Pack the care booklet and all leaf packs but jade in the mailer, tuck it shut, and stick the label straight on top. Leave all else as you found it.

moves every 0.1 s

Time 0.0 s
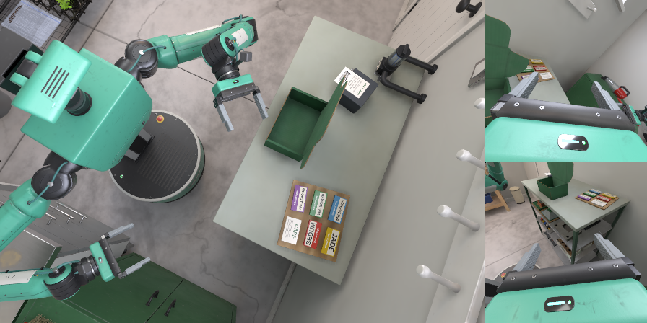C579 R423724229579540547555486418110e287710197 L506685311540518410419462456110e501740424

R499499501 L499499501
R499498501 L499498501
R499494501e501495499 L499494501e500495500
R499488501e501489499 L499489501e500490500
R499483501e501483499 L499483501e500484500
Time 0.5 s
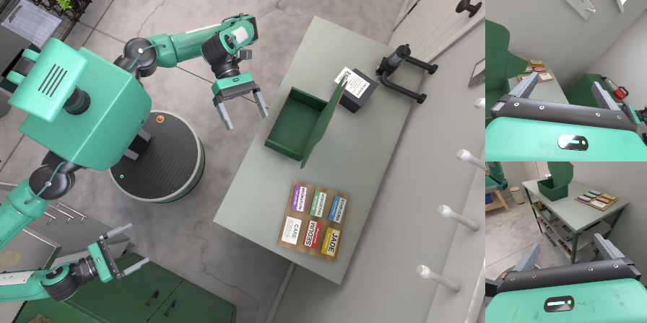C579 R423721229579540547556486418110e287708197 L506682311540518410419462456110e501738424

R499479501e501481499 L499479501e500481499
R500475501e502478498 L500474501e501477499
R500472501e502478498 L500472501e502475498
R499476501e502480499 L499476501e501478498
R499477500e501480499 L499477501e500479499
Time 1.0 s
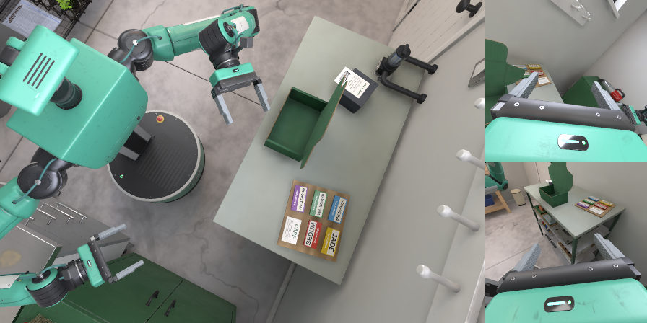C579 R423708229579540547556486418110e287697197 L506669311540518410419462456110e501726423

R499477501e501478499 L499477501e500479500
R499478501e501478499 L499477501e500479500
R499477501e501478499 L499477501e500478500
R500477501e501478499 L499477501e500478500
R499478501e501480499 L499479501e500480500
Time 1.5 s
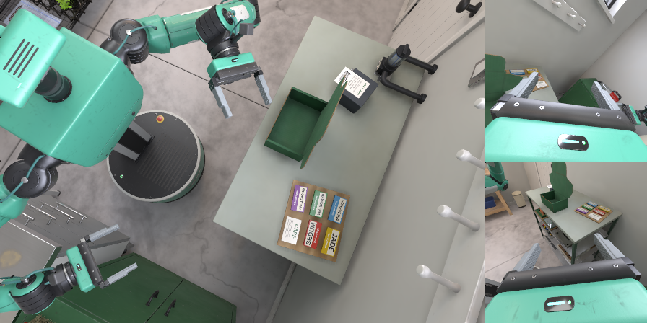C579 R423697229579540547556486418110e287685197 L506658311540518410419462456110e501714423

R499479501e501480499 L499478502e500480500
R499477501e501479499 L499477501e500479500
R499477501e501478499 L499477501e500478500
R499478501e501479499 L499479501e500480500
R500479501e501479499 L499479501e500481500
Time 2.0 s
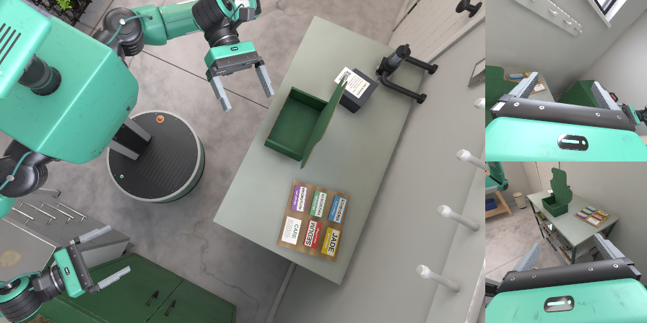C579 R423685229579540547556486418110e287674197 L506646311540518410419462456110e501703423

R500479501e501480499 L499478501e500480499
R499479501e501481499 L500479501e500480500
R499479501e501481499 L499480501e500481500
R499481501e501481499 L499481502e500482500
R499481501e501483499 L499481502e500483500
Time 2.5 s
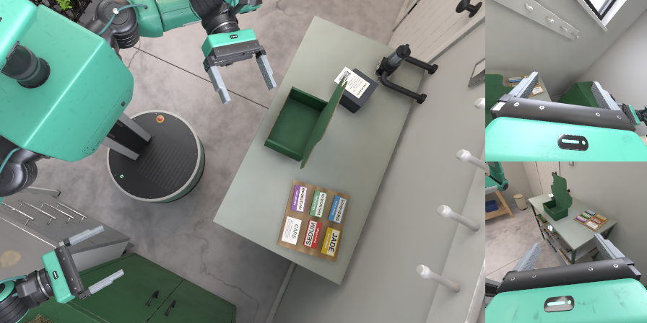C579 R423675229579540547556486418110e287664197 L506636311540518410419462456110e501692423

R499483501e501483499 L500483501e499484500
R499488501e500482499 L499487501e498487502
R499494501 Le498493502
hold
hold
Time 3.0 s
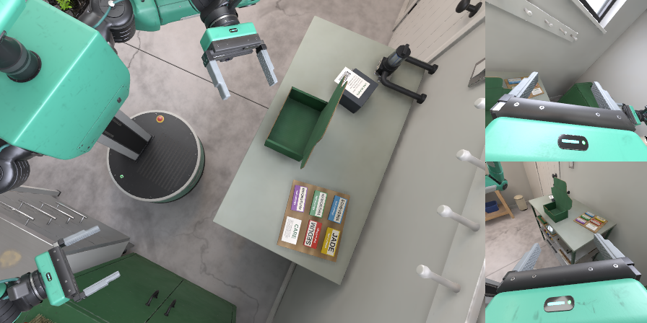C579 R423671229579540547555486418110e287657197 L506632311540518410419462456110e501687424

hold
hold
hold
B505502506
B516506518
B530513534
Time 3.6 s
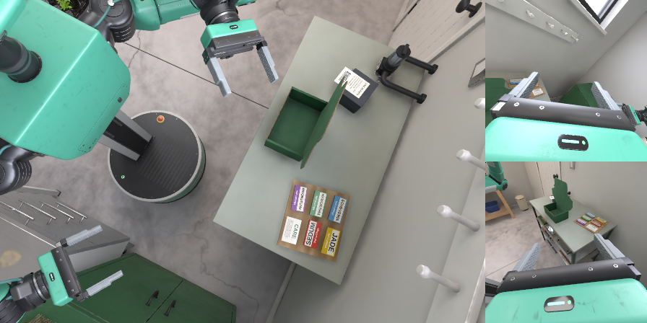C579 R427671229578539548557485419110e293657195 L508631314543518411420462454110e502687427

L507502501 B542518547
B551523557
B554524561
B553524561
B548522556
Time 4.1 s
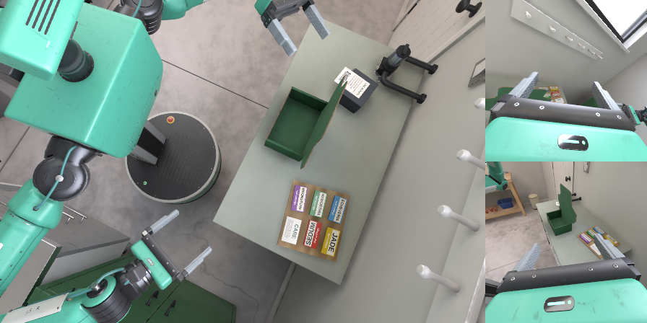C579 R478671243566540563572486433110e351657182 L540632341559518422431461439110e509687451

B538517545
B526511531
B512505514
hold
hold
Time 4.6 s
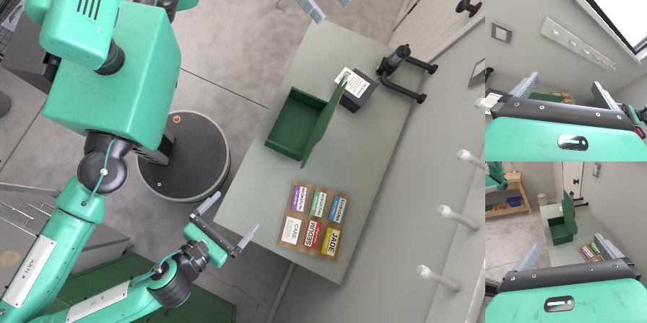C579 R498671253560540569578486440110e378657181 L551632358566518427437461433110e510687463

hold
hold
hold
hold
hold
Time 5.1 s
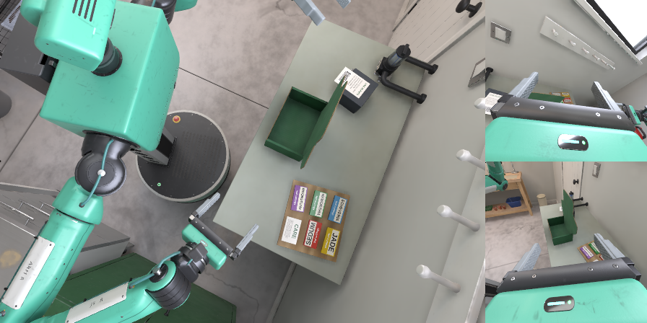C579 R498671253560540569578486440110e378657180 L551632357566518427437461433110e510687463

hold
hold
hold
hold
R501500499499499500500
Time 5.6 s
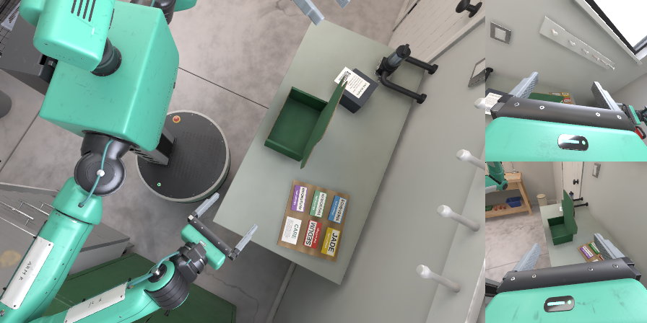C579 R498671253560540569578486440110e378657180 L551632357566518427437462433110e510687463

R504502497498498500500
R510506494496497500500
R515509491495496500500
R520513489493495501500
R524516486492494501500
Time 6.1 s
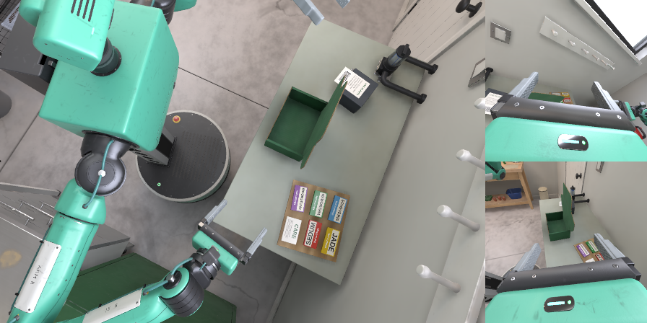C579 R504675249556545569582482446110e388662177 L551632357566518427437462433110e510687463

R528521484491494502500
R531525483490494502500
R534530482490494503500
R535535482490494505500
R536540483490494506500e550537500
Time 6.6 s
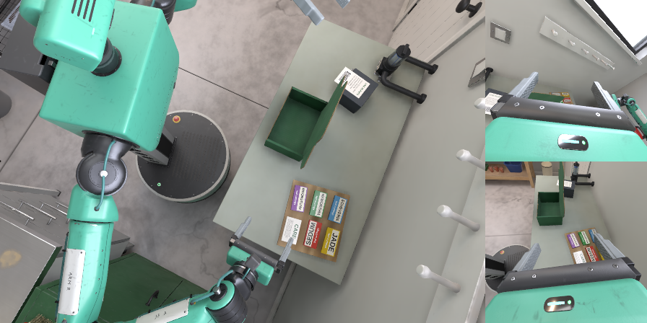C579 R522690240545559567589478459110e411675173 L551632357566518427437462433110e510687463

R535543485491495506500e550540505
R532547486492496508500e547541509
R529548489492497509500e544539512
R525548493492497509500e542537515
R520546496493497509500e537535517
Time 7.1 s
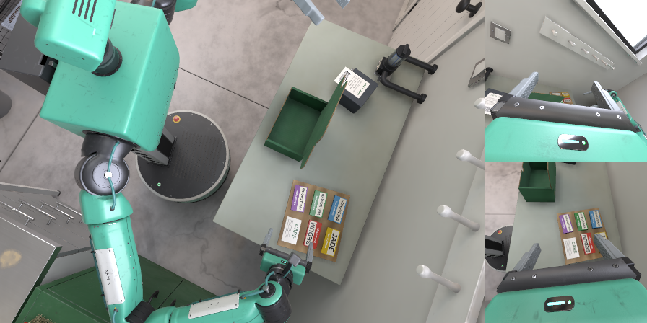C579 R539715233531574560594486469110e434695178 L551632357566518427437462433110e510687463

R515543498495497510500e532531518
R511539500496498509500e527528518
R508533501496498508500e522522516
R504526502497499506500e517517513
R502516501498499504500e512512509
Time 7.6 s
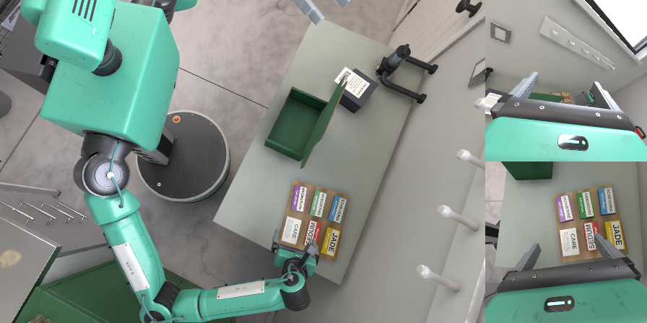C579 R545734233516581556597498474110e446708187 L551632357566518427437462433110e510687463

R501508501
R500502501
hold
hold
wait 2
R498498501
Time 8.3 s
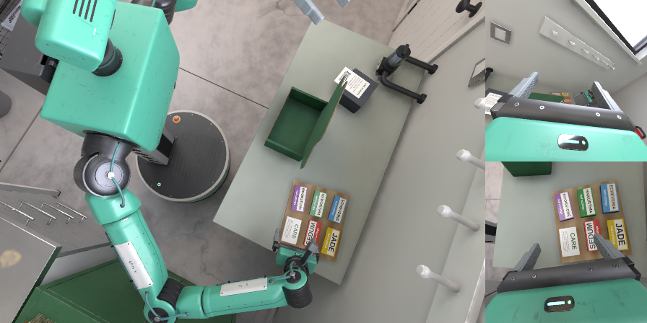C579 R545737233515582555597500475110e448710188 L551632357566518427437462433110e510687463

hold
hold
hold
R499509499
R500520498500500501461
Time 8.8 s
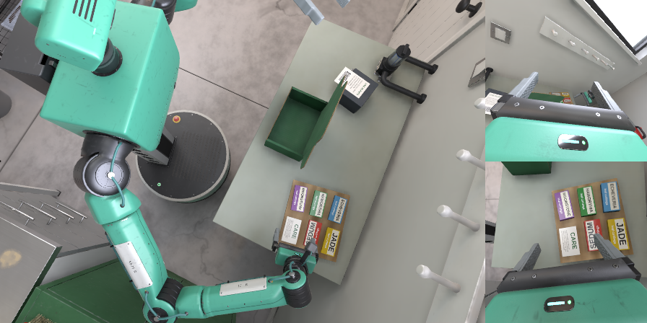C579 R545739233515582555597500475107e447710188 L551632357566518427437462433110e510687463

R501530499
R502534501500501500472
R501530503
R500520504
R499510503
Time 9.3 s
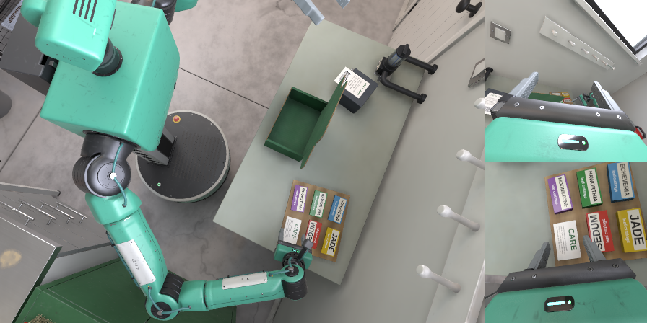C579 R546753234514582555597501474068e446715190 L551632357566518427437462433110e510687463

R499504501
hold
hold
hold
R500504504
R501509507
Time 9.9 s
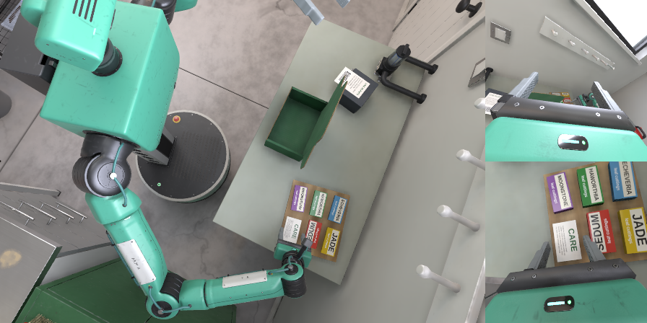C579 R546755235515582555597500474068e446716191 L551632357566518427437462433110e510687463

R502512508
R502511507500501500497
hold
R499502502500500500497
hold
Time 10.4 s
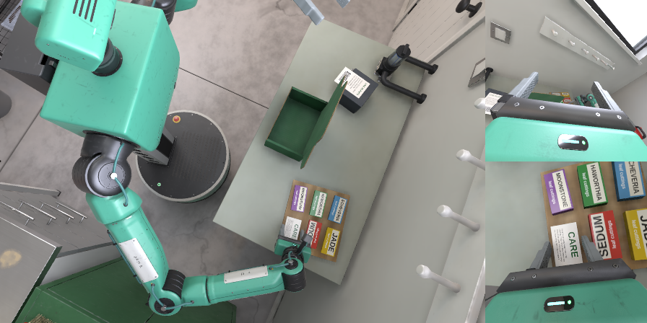C579 R547759237515582555596501473062e447718192 L551632357566518427437462433110e510687463

R499499500500500500497
hold
R499499500499500500497
hold
R499499501500500500497
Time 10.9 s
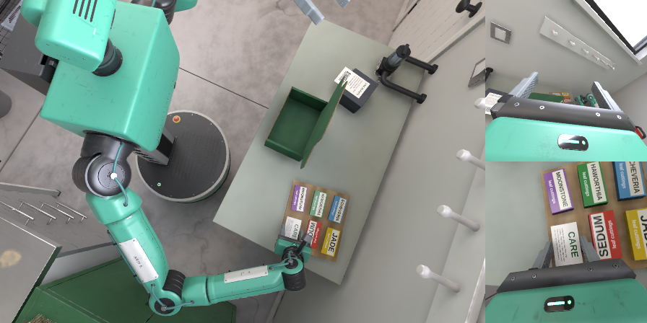C579 R547759237515583554596500473055e447718192 L551632357566518427437462433110e510687463

hold
R499499500500500500497
R499499500
R499498500500500500497
R499491501
R498483504500500500497
R496478514
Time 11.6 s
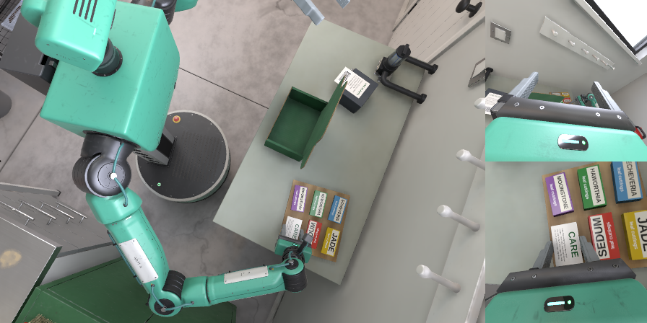C579 R547756238514582555596501473055e447717192 L551632357566518427437462433110e510687463

R492477527
R488479542500501500500
R485481554
R484483560500503500500
R485482562500504500500
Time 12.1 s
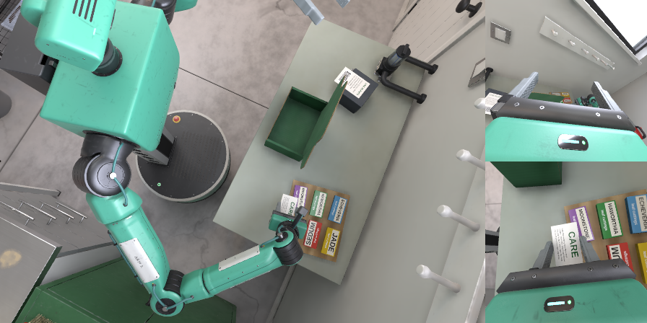C579 R541746260516583554596501471055e449718193 L551632357566518427437462433110e510687463

R486483562500505500500e516512515
R488483562501505500500
R492484562501506500500
R496486564500506500500
R502489564500505500500
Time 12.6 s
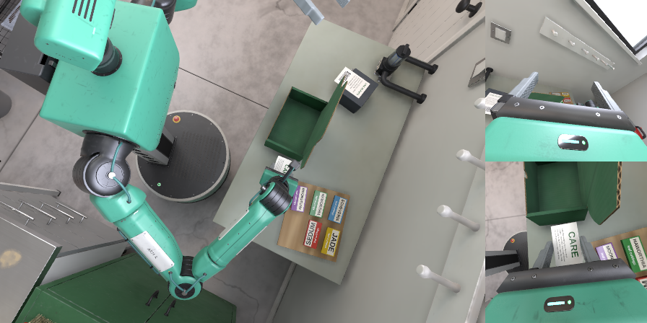C579 R535737293521582552592501461055e461723203 L551632357566518427437462433110e510687463

R509492563500504500500
R518494561
R524498558500501499500
R527503553
R526506547e529503544
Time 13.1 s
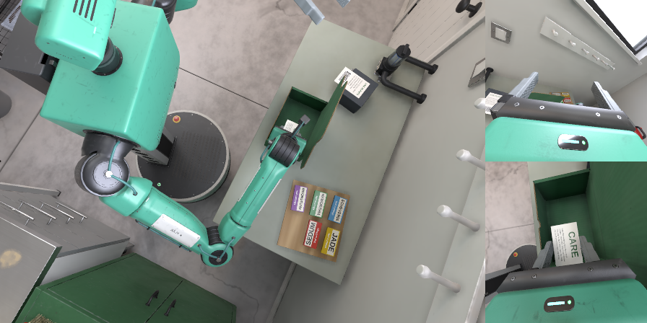C579 R545736325524582551591501458055e482726227 L551632357566518427437462433110e510687463

R521507535e520503535
R513507522
R506505510
hold
R499499499
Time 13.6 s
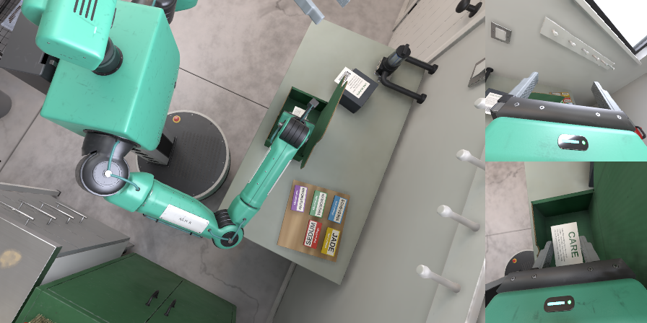C579 R551739336524582552591501458055e488727237 L551632357566518427437462433110e510687463

hold
hold
hold
R499499498
hold
hold
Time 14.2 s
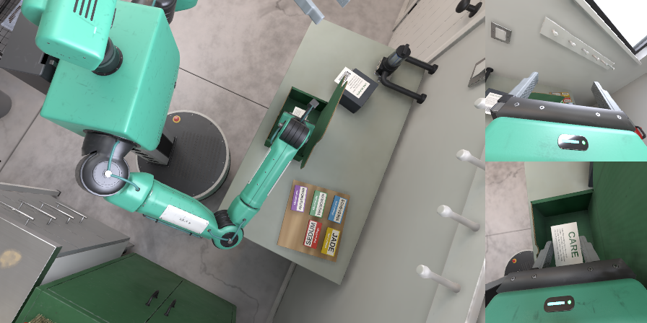C579 R551739336524582552591500458055e487727237 L551632357566518427437461433110e510687463

hold
R499508500
R500518501
R500528501
R501532501500501500500
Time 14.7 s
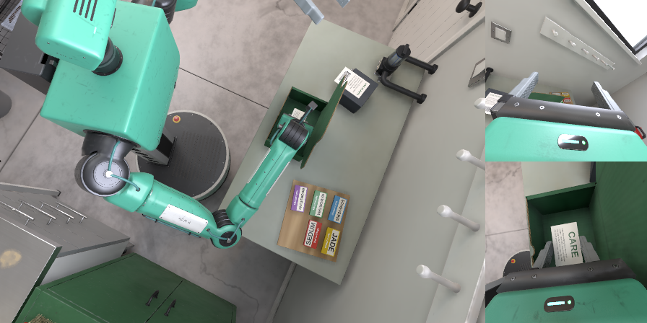C579 R551746336524582552591501458055e486729237 L551632357566518427437462433110e510687463

R500533501
R500529501
R500521501
R499514500500500499511
R499505499
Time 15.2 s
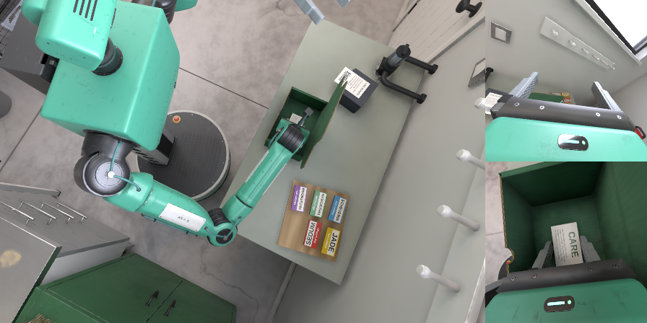C579 R552760337524582551590500457065e482734238 L551632357566518427437462433110e510687463

R499501499500500500500
hold
R499497500
R499490499
R498481498
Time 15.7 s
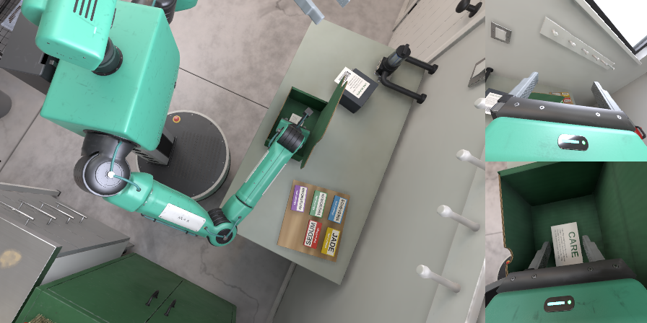C579 R552759337524582551590501457066e482734238 L551632357566518427437461433110e510687463

R494472494
R490466489
R482465478e496492481
R475468466e487494471
R470473455
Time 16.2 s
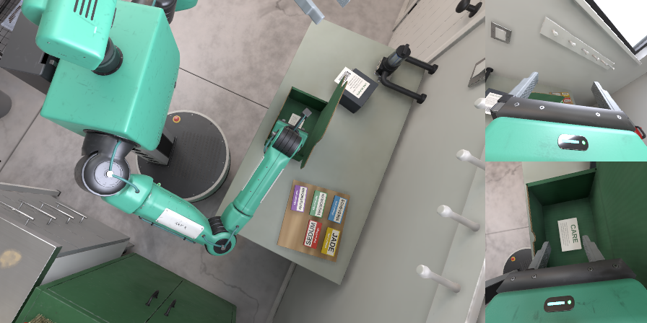C579 R546743328524582551590500457066e481730230 L551632357566518427437461433110e510687463

R470479448
R475486443
R481492439500498501497
R491498437500495501500
R500503436501492500500
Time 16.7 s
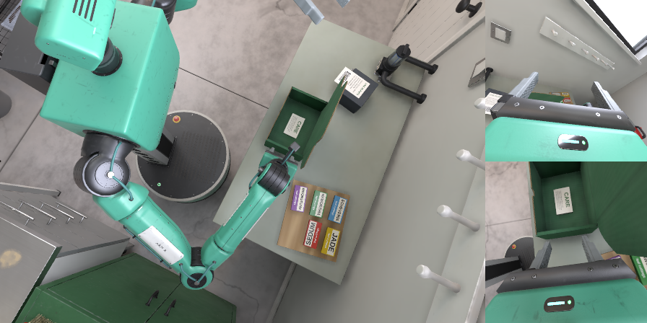C579 R536737298523583552591500460063e465724206 L551632357566518427437462433110e510687463

R511508439501490500500
R519511441500489500500
R526513446500489500500
R529516452500490500500
R526520463500494500500
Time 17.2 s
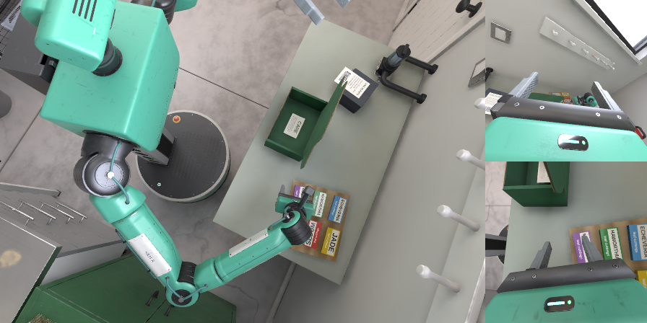C579 R547743269512582556597501478063e459718198 L551632357566518427437462433110e510687463

R520523476
R513523489
R507520497
R502512500
hold
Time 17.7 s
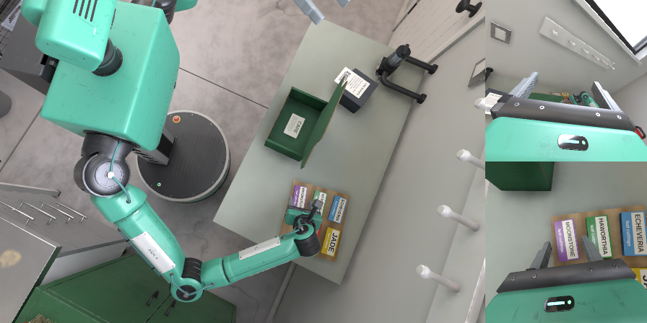C579 R554754263511582556598501480063e461720201 L551632357566518427437462433110e510687463

hold
hold
R499499501500499500500
R499500501
R499504504e502506506
R500509506
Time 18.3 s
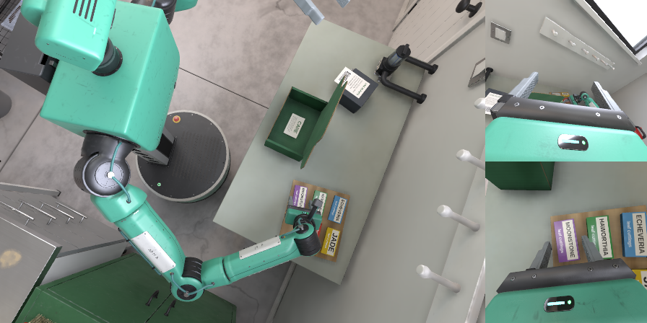C579 R554755263511582556598501480063e461721202 L551632357566518427437462433110e510687463

R500512509
R501510508500500500497
R500506505
R499501501500500499497
R499499500
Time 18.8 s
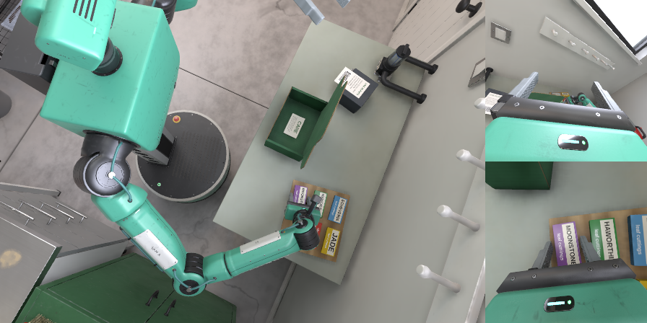C579 R554759266511582556598501480057e462723204 L551632357566518427437462433110e510687463

R499499500500500500497
hold
R499499500500500500497
hold
R499499500500500500497
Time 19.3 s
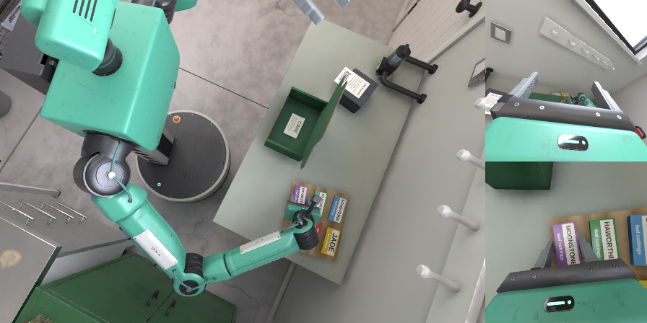C579 R554759266511582556598501480051e462723204 L551632357566518427437462433110e510687463

hold
R499499500500500500497
hold
R499498500500500500497
R498490501500500500497
R496481503500501500497
R488474511500502500497
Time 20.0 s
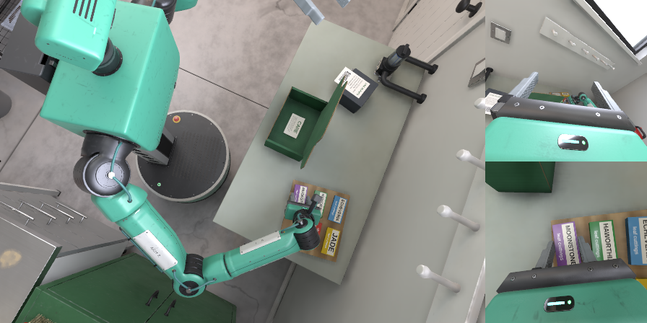C579 R554756267511582556598501480047e462722203 L551632357566518427437462433110e510687463

R479472521500503500500
R470471534500506500500
R466471544500508500497
R467473552500509500500
R474476556500509500500
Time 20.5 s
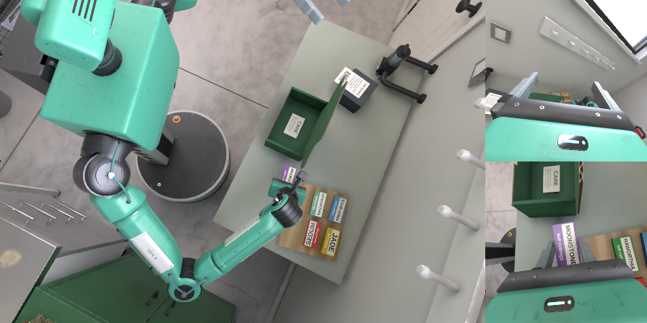C579 R539741285518582554595500469047e459722201 L551632357566518427437462433110e510687463

R485481560500509500500
R497486563500508500500e535512536
R511493564500505500500e541512546
R522499561500503500500
R529504556
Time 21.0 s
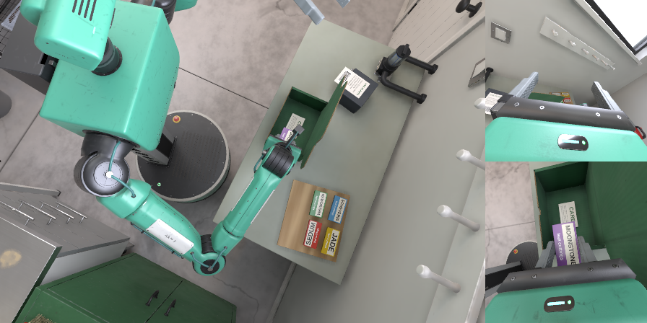C579 R540735317524582551591501458047e477726220 L551632357566518427437462433110e510687463

R530507548
R524509536
R517509524
R508505510
R502501502
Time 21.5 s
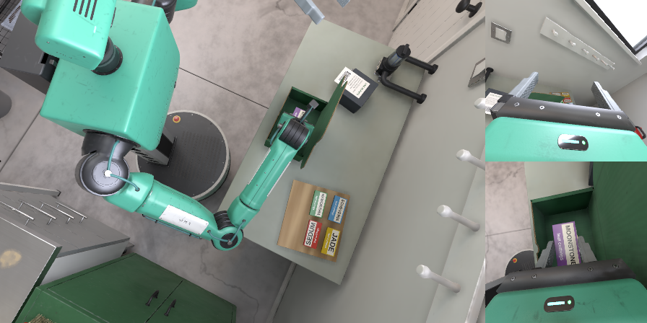C579 R551739335524582552590501457047e487726236 L551632357566518427437461433110e510687463

hold
hold
R500507500
R500516501
R501525503
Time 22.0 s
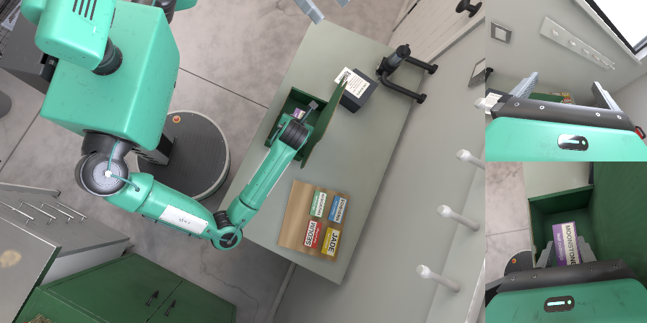C579 R551743336524582552590501457047e486728237 L551632357566518427437461433110e510687463

R502530503
R502530502
R501526501
R500518501
R499512500500500499511
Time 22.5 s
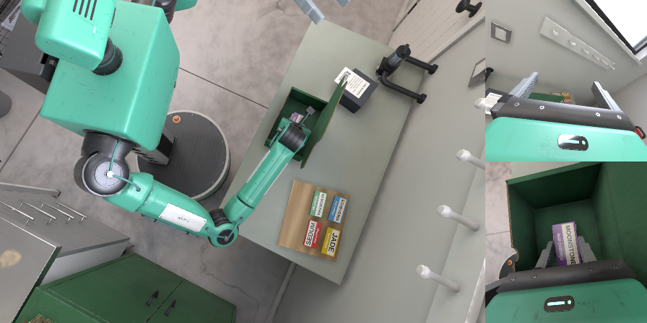C579 R552757337524582552590501457047e483733238 L551632357566518427437462433110e510687463

R499505500
R499501499500500500500
hold
R499497499
R499489499
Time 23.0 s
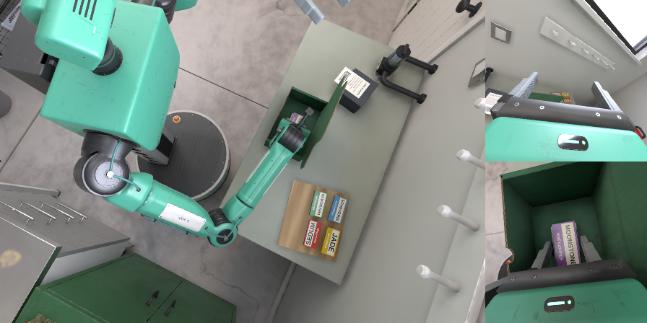C579 R552758337524582552590501457058e482733238 L551632357566518427437462433110e510687463

R497479498
R492470493e504493494
R485465484e499493486
R475466470
R467470457
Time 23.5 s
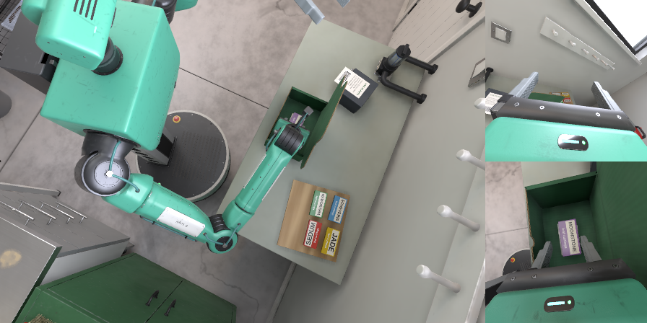C579 R547744331524582552590500457058e482729231 L551632357566518427437461433110e510687463

R466477447500498500500
R469483440501497500500
R480490435501496501500
R493496433501496501500
R510500433500496500500
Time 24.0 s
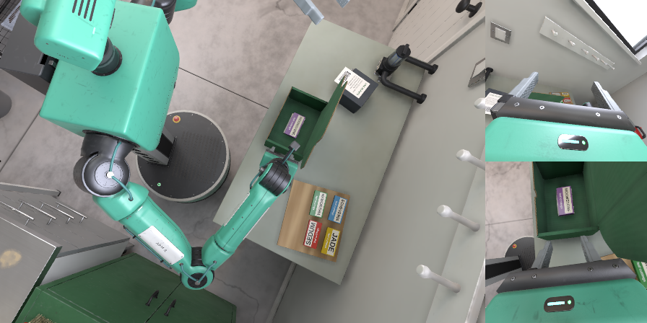C579 R536736299522582553592500462058e465723206 L551632357566518427437462433110e510687463

R522503435500495500503
R533506442501495500500e496491491
R541508446501495500500e507494500
R545512452500496500500
R547514456500497499500
